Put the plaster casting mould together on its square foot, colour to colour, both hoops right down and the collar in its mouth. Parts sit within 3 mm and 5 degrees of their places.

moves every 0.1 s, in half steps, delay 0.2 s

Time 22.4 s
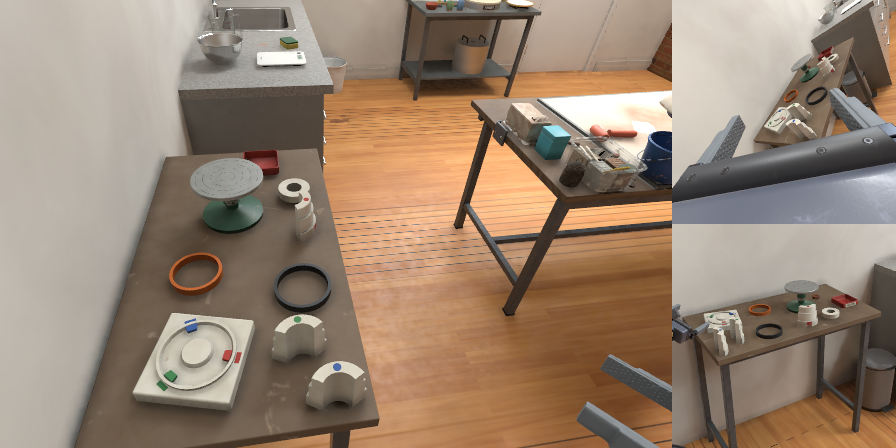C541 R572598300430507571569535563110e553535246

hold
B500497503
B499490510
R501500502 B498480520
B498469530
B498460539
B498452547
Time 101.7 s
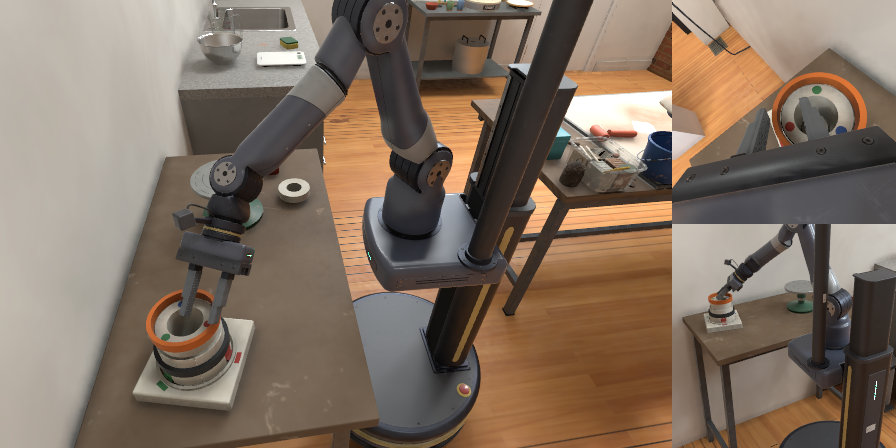C541 R447634346478566428404500529045e515540421

R477500510498500501540
R487502506500500500533
hold
R501500502
hold
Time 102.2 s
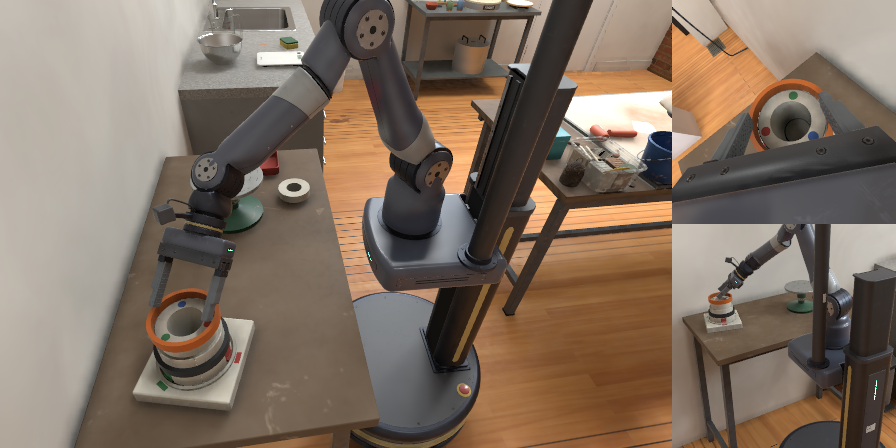C541 R440635349478566428404500529090e511542421

hold
R501504502
R501510502
R501516502
R501520502
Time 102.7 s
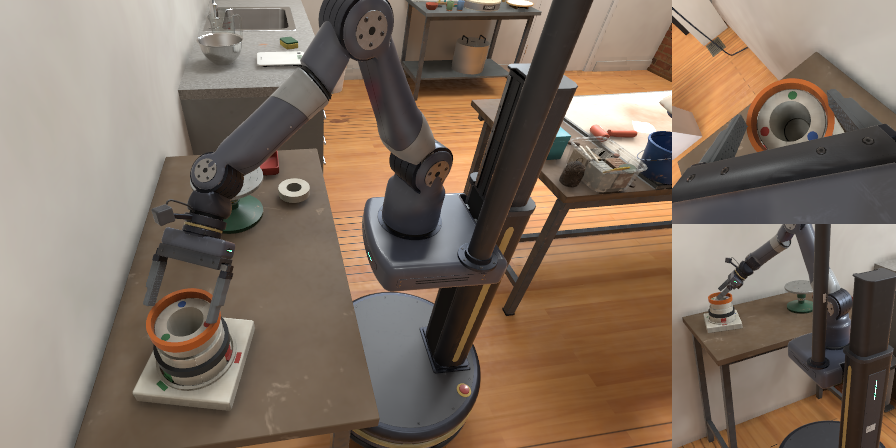C541 R440635349478566428404500529105e510542421

R503524503
R503526503
R500526503
R500526503
R501522502
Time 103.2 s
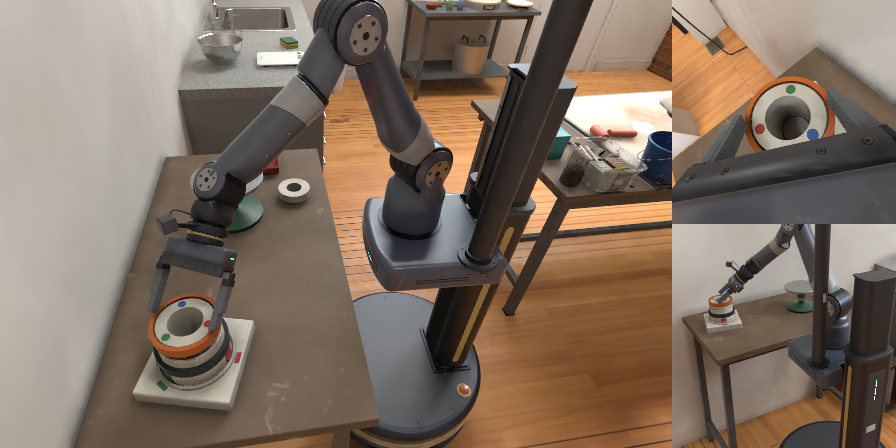C541 R440640348478565427404500529105e508544420

R503518500
hold
hold
hold
R501500502
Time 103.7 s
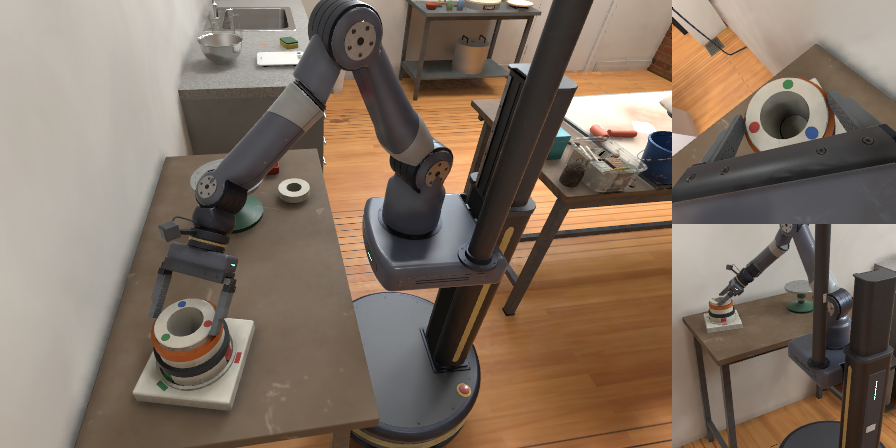C541 R440643348478565427404500529105e506546419

R503490503
R504474505
R505464512500504500505
R509468532500508500500
R515476553500514500500
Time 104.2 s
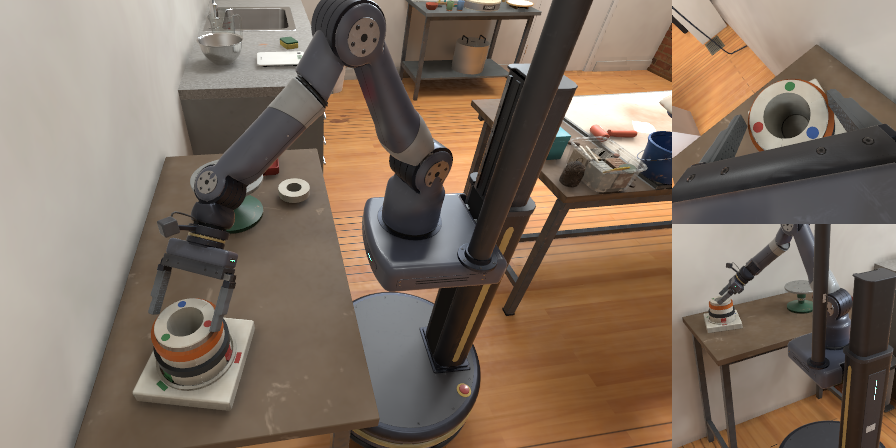C541 R440640349478565428404500529105e508544420

R520480578500520500500
R526482597503524500500
R531484611503526500500
R533488620502528499500
R534492621502530499500
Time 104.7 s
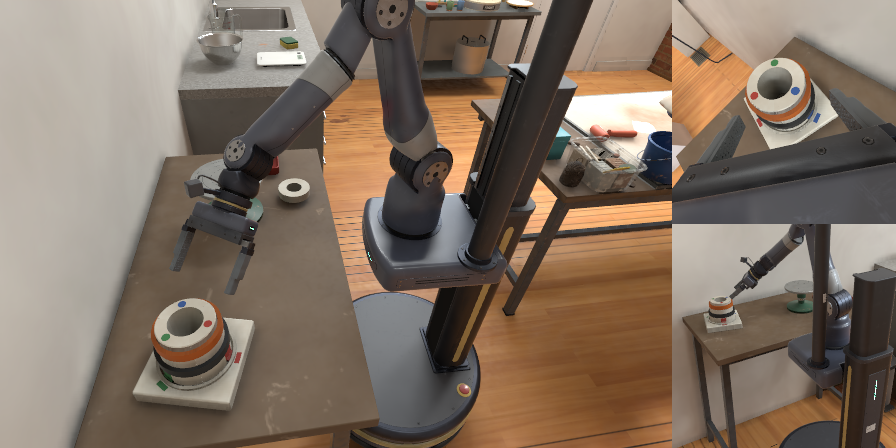C541 R445634368466566433411500545110e519536429

R534494621502532499500
R534496624502532499500
R533498623502530499500
R534502621502530499500
R534504624502532499500
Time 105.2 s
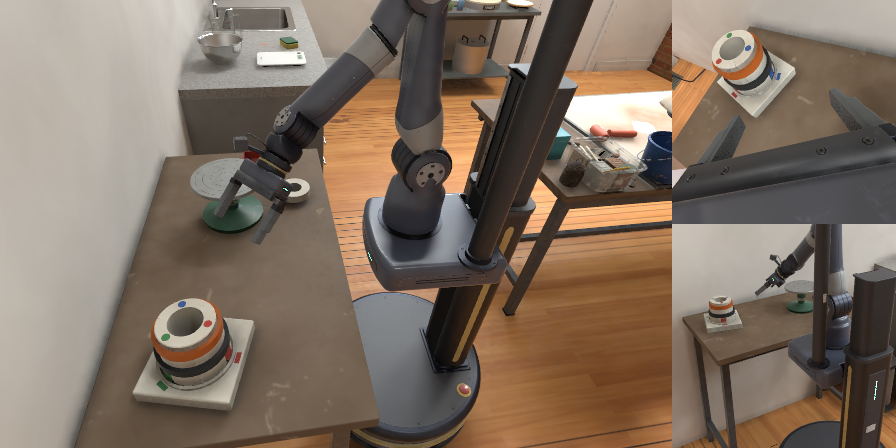C541 R455632401449567446427500568110e538530441

R534506624502532499500
R533510623502530499500
R534514624502530499500
R533516623503532497500
R533520620503530497500
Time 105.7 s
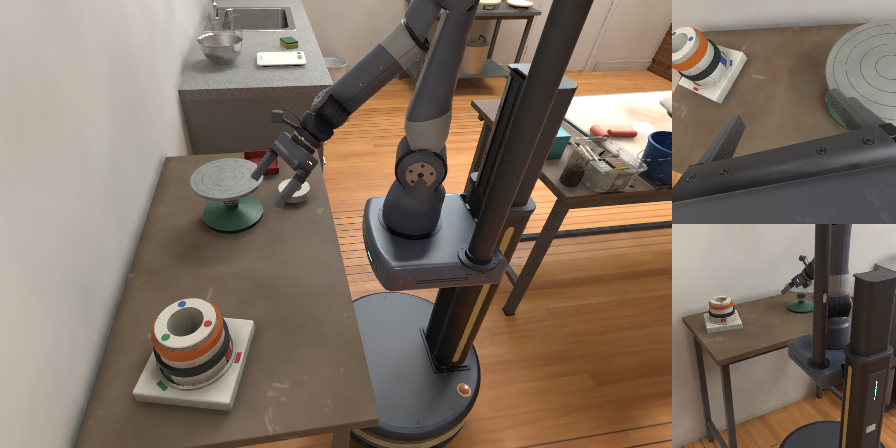C541 R465633434436567462449501586110e553528444

R534526621502530499500
R533536620502530499500
R532544616502528499500
R527550598502524499500
R523554584502522499500
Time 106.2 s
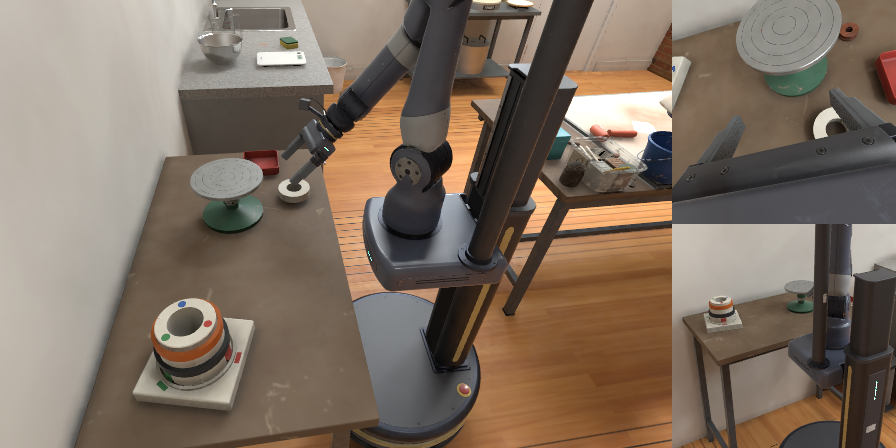C541 R475641466429568482475500597110e551528446

R516554558502516499500
R511552540502510499500
R506540522
R504528510502502499500
R503522503
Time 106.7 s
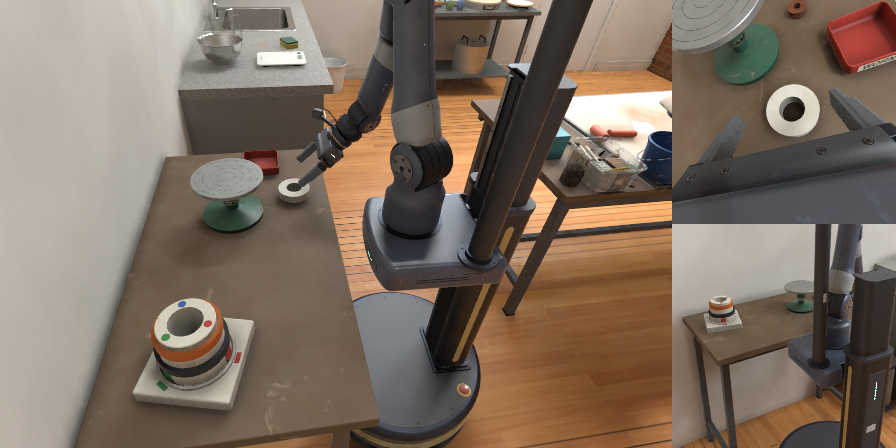C541 R480655483427568493490500599110e535534469

R501518502
hold
hold
hold
hold
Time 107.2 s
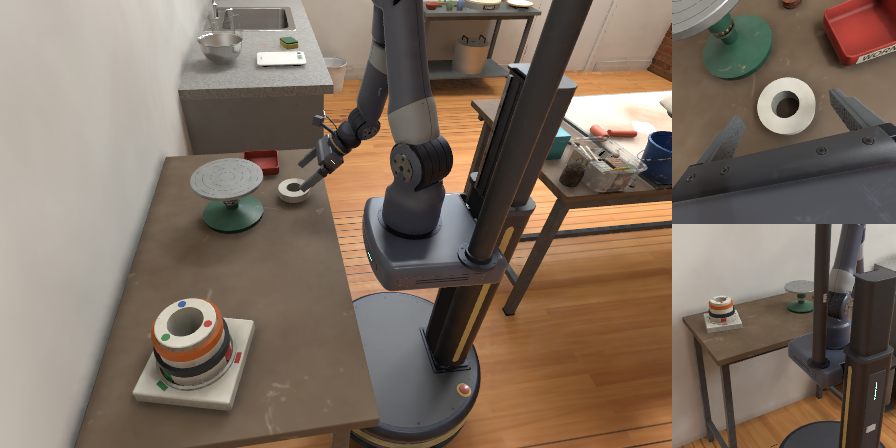C541 R480659484428569493490499600110e532536474

R499500498
R497502497
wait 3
R494508500
R486520499
R475532498
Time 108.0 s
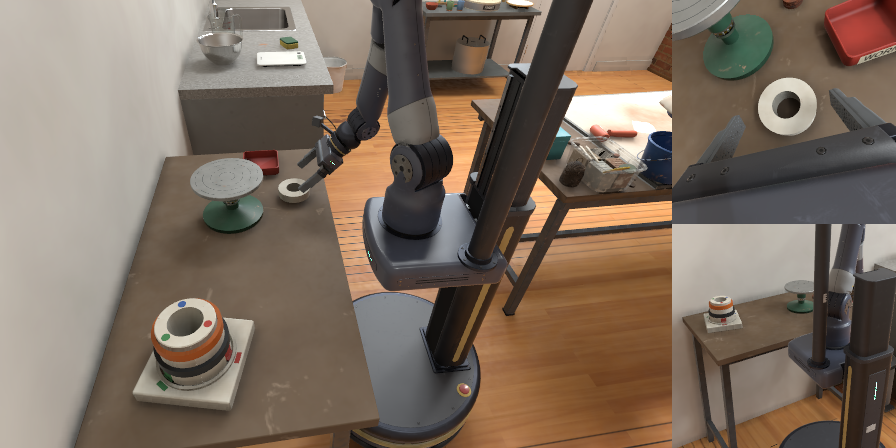C541 R480659484428569493490499600110e532536474

R469536495
R473534497
R485526498500502500500
R493518498
R497512500500500500500
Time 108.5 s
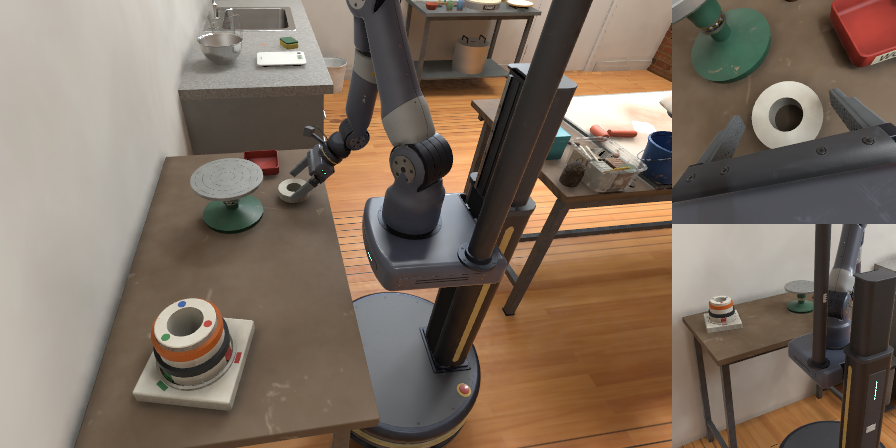C541 R474667483428569493490499600110e521543481

R500506500
hold
hold
R500500500500500500460
R500500500500500500460
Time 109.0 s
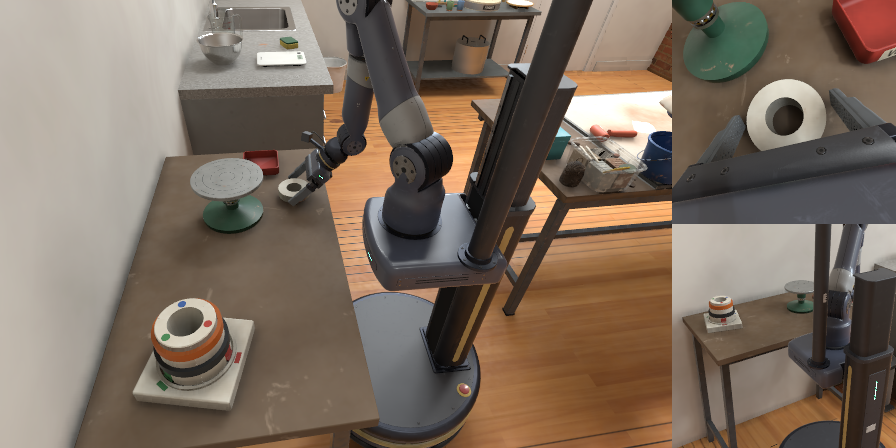C541 R473670483428569494491500600110e517545484

R500500500500500500460
R502500499500500500460
R502500499500500500460
R500500500500500500490
R500498500500500500490
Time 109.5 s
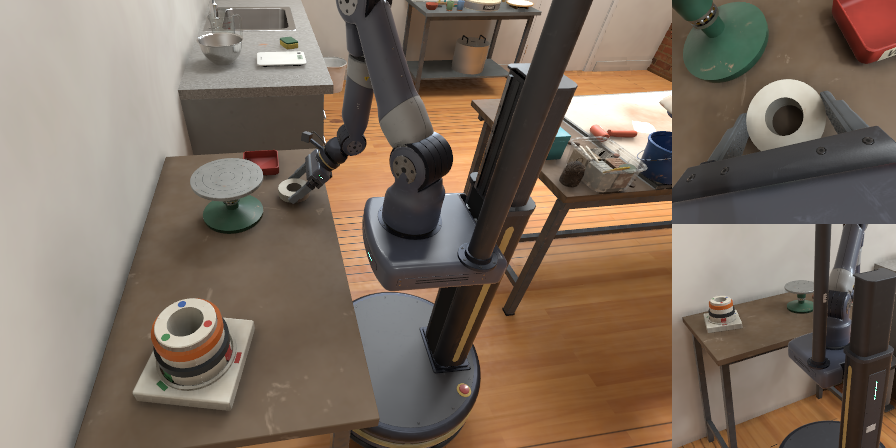C541 R473670483428569494491500600089e517546484

R500492500500500500490
R500482500
R502470499
R502462499
R500464500
R500472500
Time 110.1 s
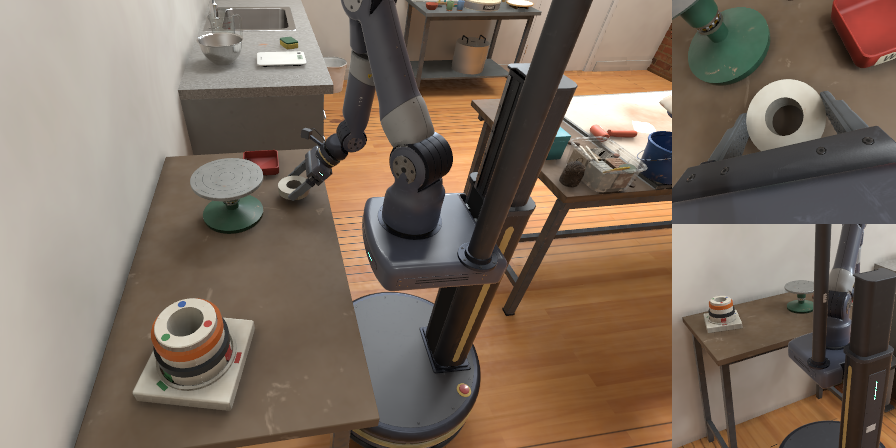C541 R473667483428569493491500600089e521542480

R500482500
R500490500
R500494500
hold
hold
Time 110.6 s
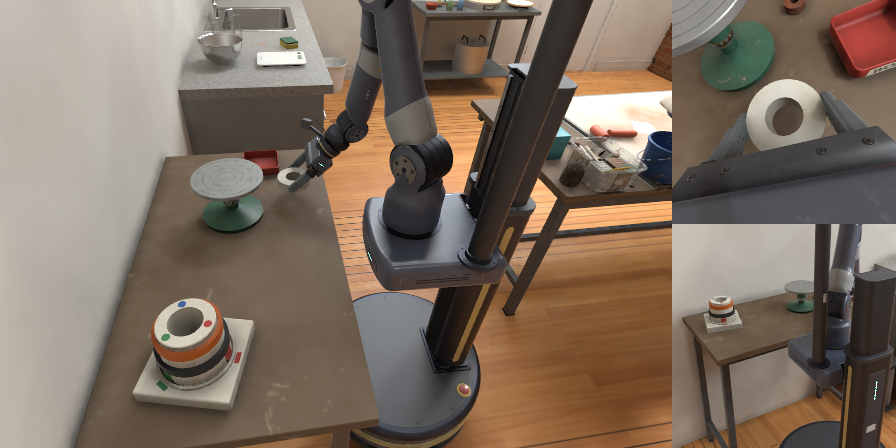C541 R473660483428569493491500600089e527537473

hold
R509494498
R516488491500498500500
R522480473500492500500
R517474453500488500500
R512468426500482500500
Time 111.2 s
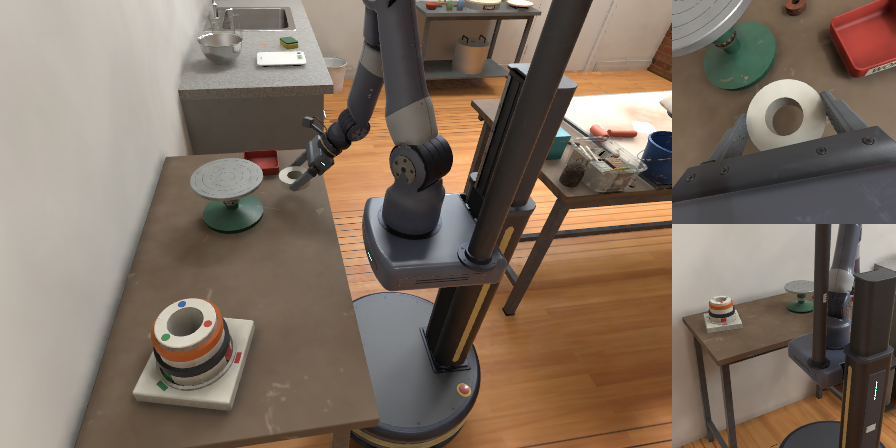C541 R474659482428569493490500599089e529536472

R505466405500476500500
R497464394498474501500
R492466387498472501500
R488466383500472500500
R484468384499472498500
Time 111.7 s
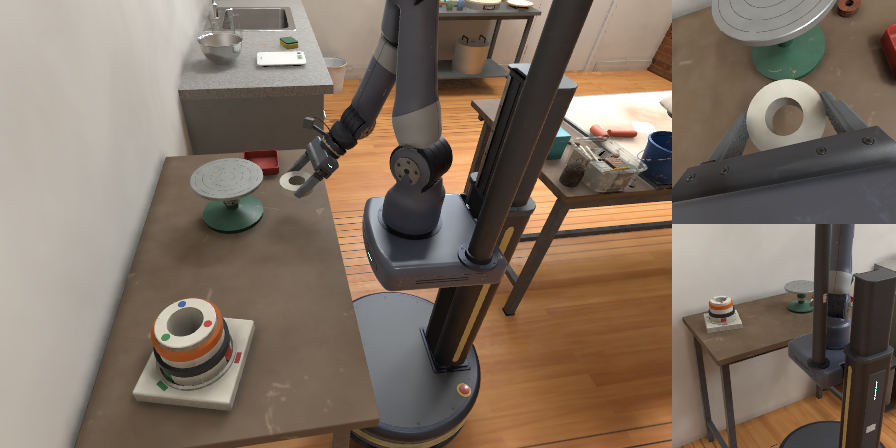C541 R476651461430569481473499596089e539530455

R481470384497472500500
R479472385498472501500
R477472382500472500500
R475472384500472500500
R472474386498472501500
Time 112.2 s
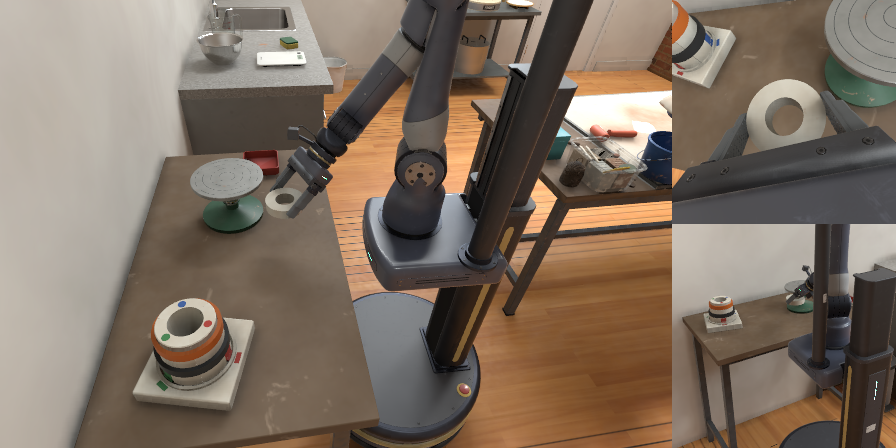C541 R472643429438569463449500586089e549528445

R471476385497472500500
R468476384497472500500
R467478386498472501500
R464480386500474500500
R462482390499474498500
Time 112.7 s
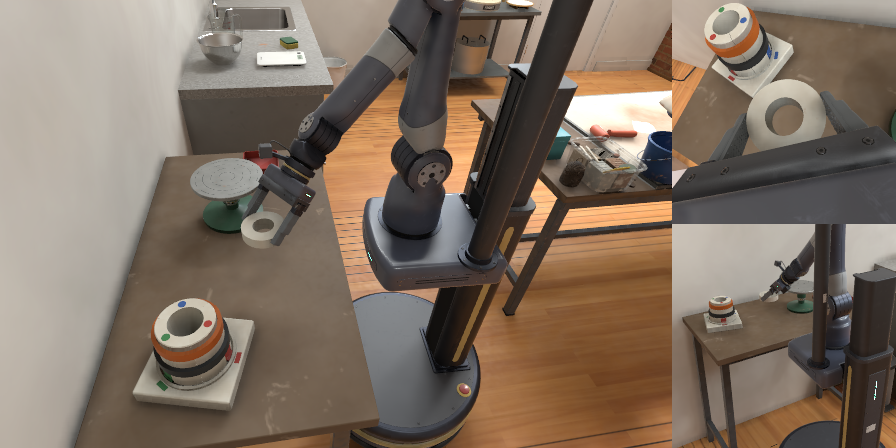C541 R464636398450570449429500570089e544529442

R461484404497478500500
R463490418498480501500
R466494437500486500500
R468498451500490500500
R472502468498492501500
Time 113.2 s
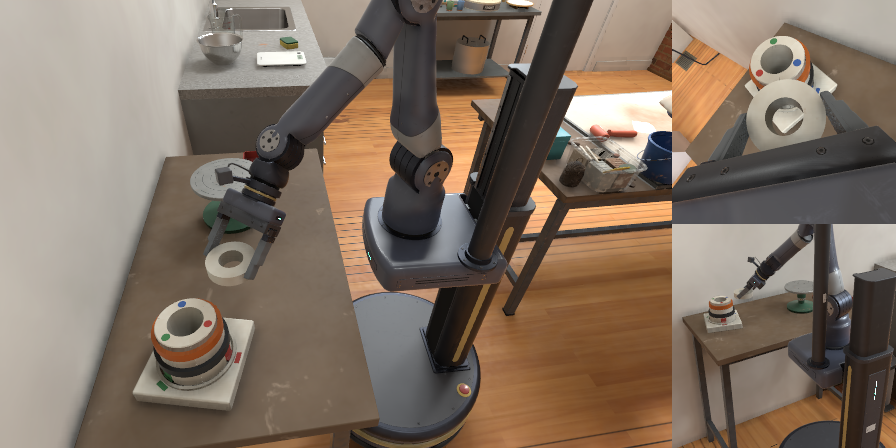C541 R454632370462570439415500553089e530532433

R480504480
R484502490
R489500496
R496500501
hold
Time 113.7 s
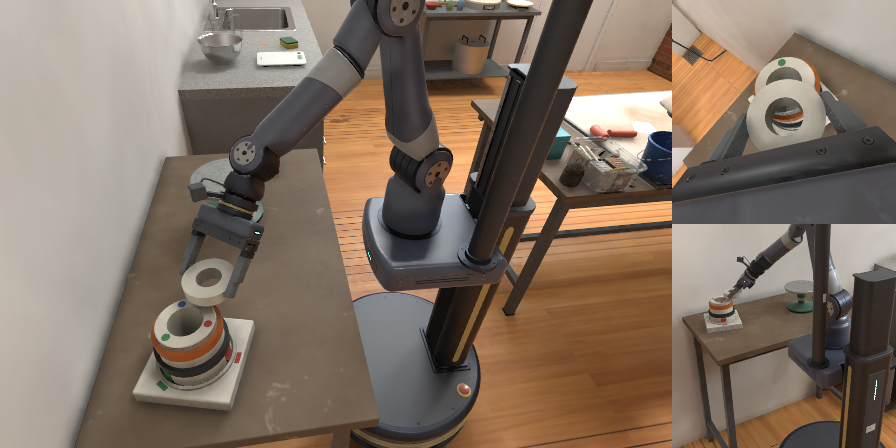C541 R447633362466570437412500547089e523535428

R501498502500498500500
hold
hold
hold
hold
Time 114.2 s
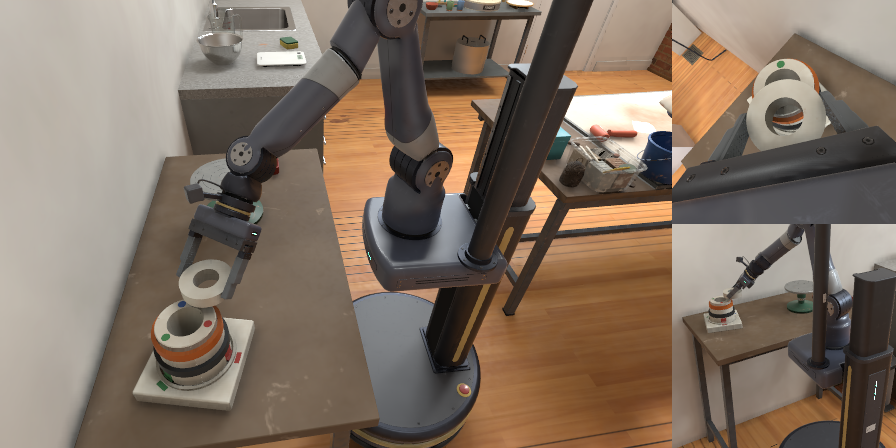C541 R446634361466570437412500547089e522536427

R503498503
hold
R501496504
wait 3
R498500494502500499500
R494500484503500497500
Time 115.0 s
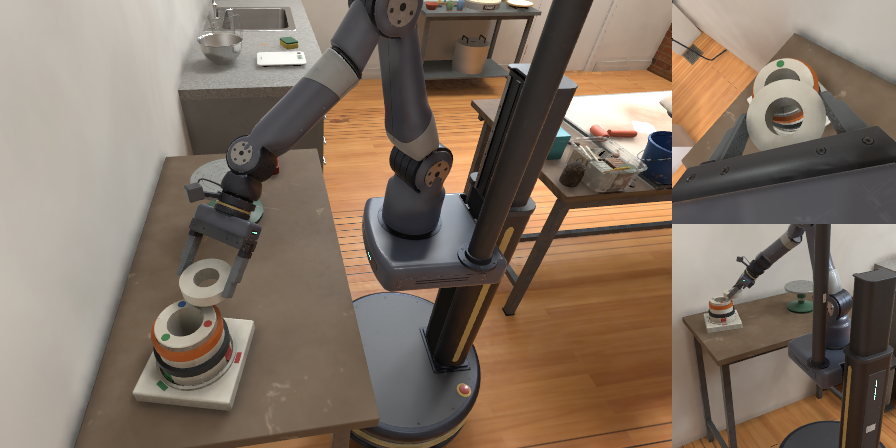C541 R447633362466570437412500547089e522535428

R485500468507500496500
R477502459510502496500
R476502454512500495500
R477504459509500495500
R485510471506500498500
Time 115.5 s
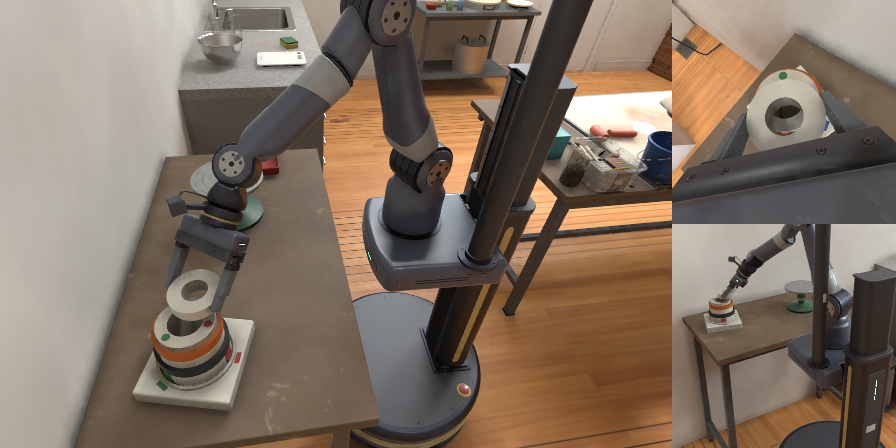C541 R442634354468575442412500547089e519538424

R492514485503500497500
R496512493
R498508494
R498502494498500501500
R499500496497500503500
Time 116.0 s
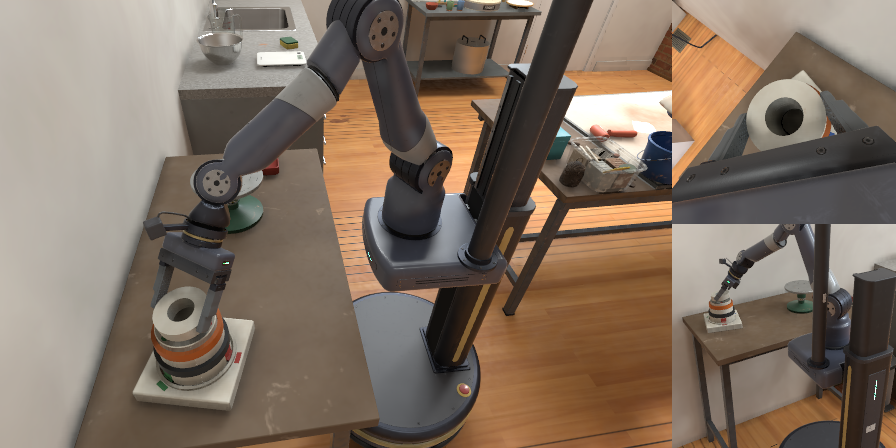C541 R439638348471578445412500547089e514542418

R500502500493500504500
R501504502488500505500
R503504503487500506500
R504504505490500506500
R502504506493500504500
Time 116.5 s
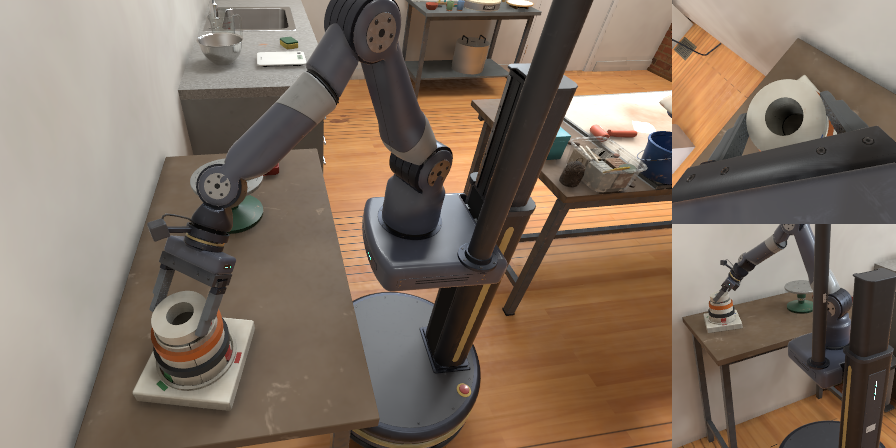C541 R439639347468574440412500547089e513542417

R501502504494500502500
R501500504
hold
hold
R501500502500500500517
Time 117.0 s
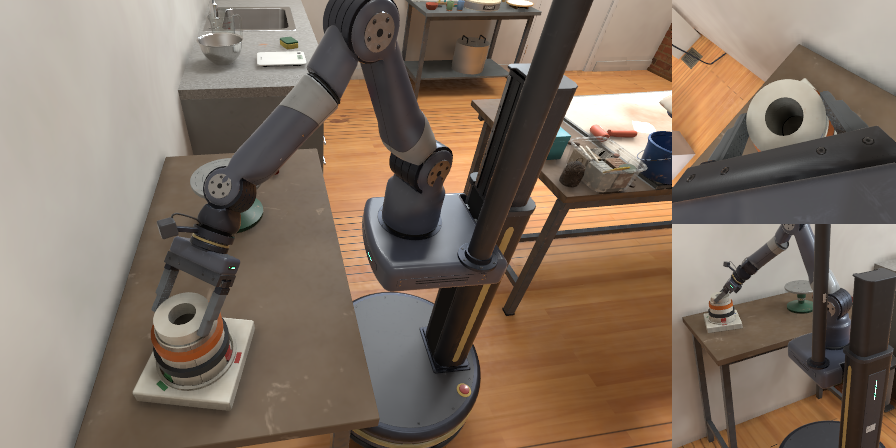C541 R439640347466569436412500547089e512542418

hold
hold
hold
R504494505
R504488507
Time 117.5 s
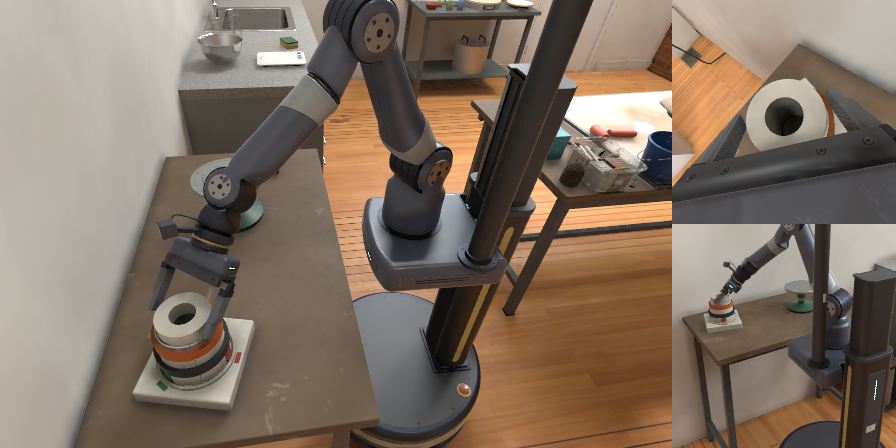C541 R439640347466569436412500547106e512542418

R506476513
R510462518
R516452531500500500504
R524452546
R530456559
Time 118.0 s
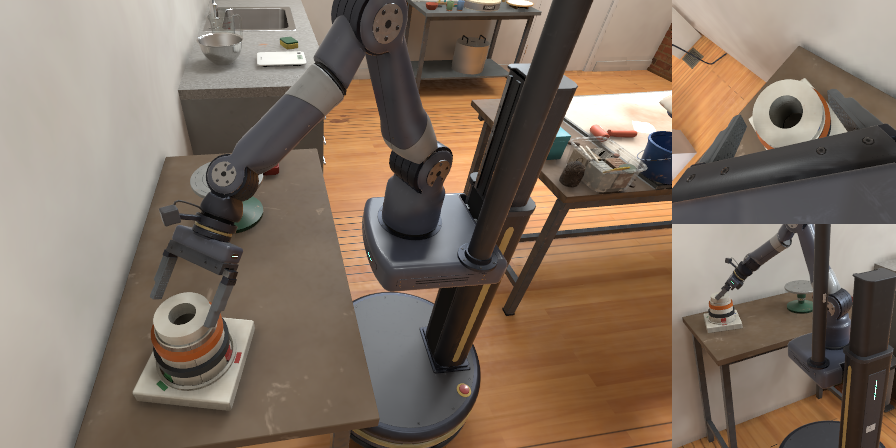C541 R441633351466569437412500547110e518538422

R532462565
R533470562
R530480556
R523492544
R518502532
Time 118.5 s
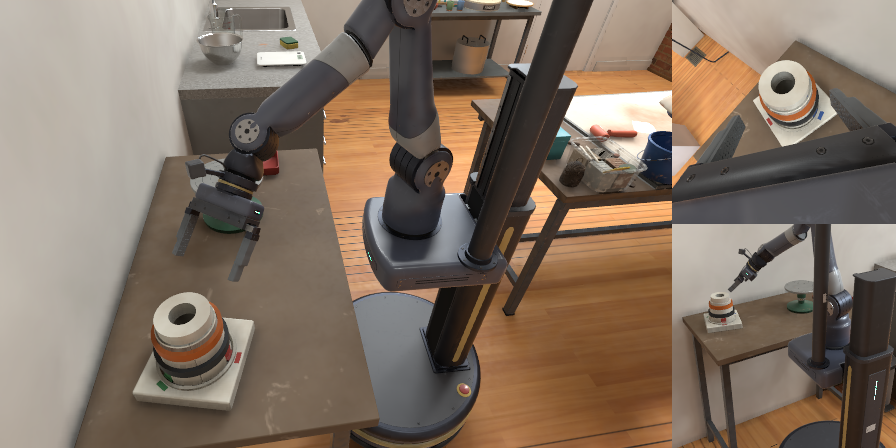C541 R449624366466569436412500547110e529533432

R510506521
R504508510
R501506504
hold
R501500502
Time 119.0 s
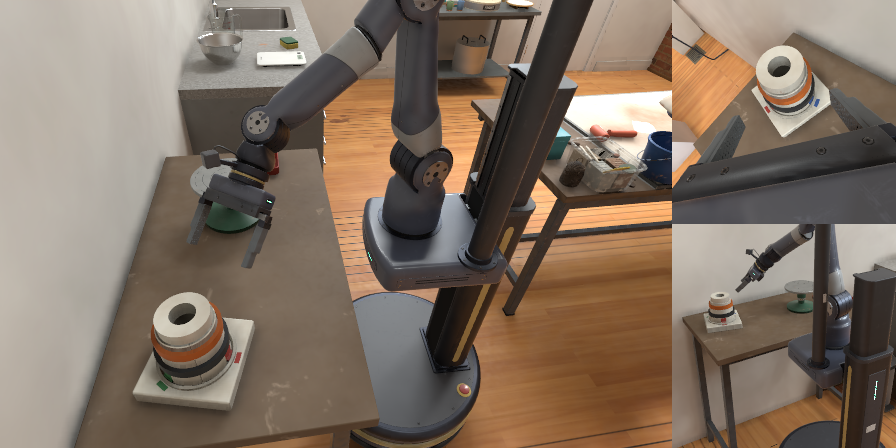C541 R452625372466570436412500547110e533531435

hold
hold
hold
hold
hold
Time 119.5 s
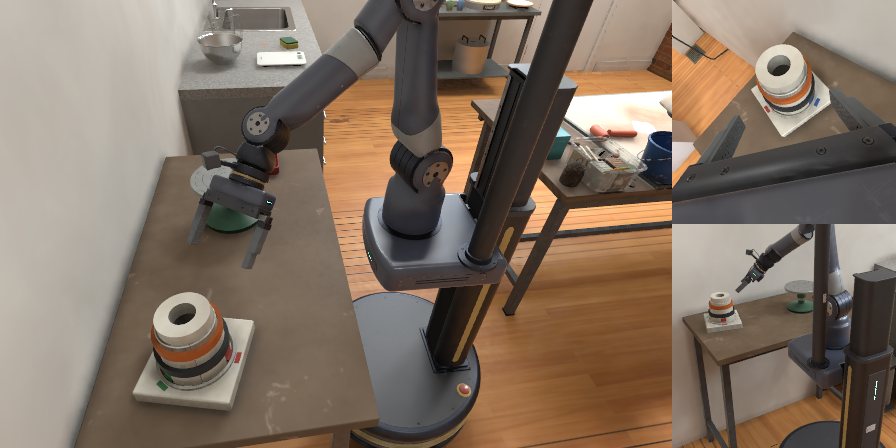C541 R452625372466570437412500547110e533531435

hold
hold
hold
hold
hold
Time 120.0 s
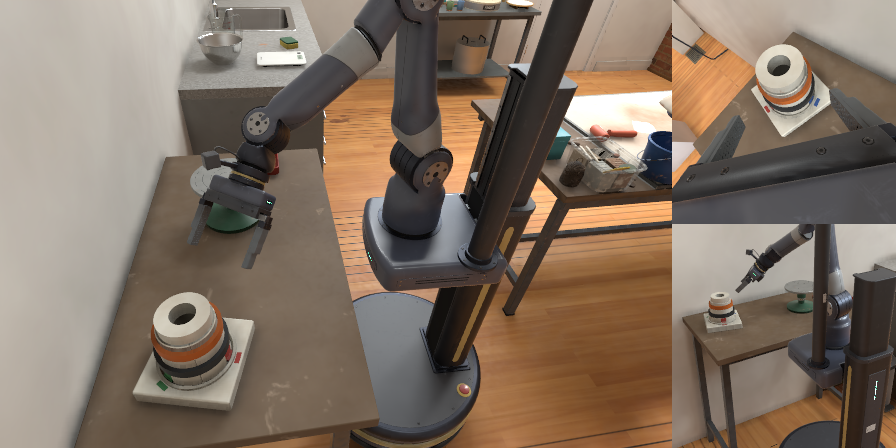C541 R452625372466570437412500547110e533531435

done
